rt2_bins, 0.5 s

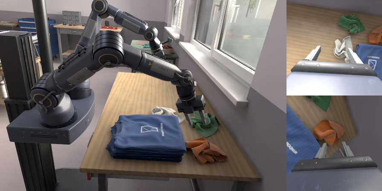R 683 -192 975, 45 0 -89, 81 -42 41, 50. L 576 222 1086, 47 1 -88, 2 -100 0, 89. Base. Camera 411 -934 1421, 3 91 -41, 100 -1 7

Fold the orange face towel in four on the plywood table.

0 152 118 94 99 133 185 162 128 128 128 128 128 128 49 128 128 128
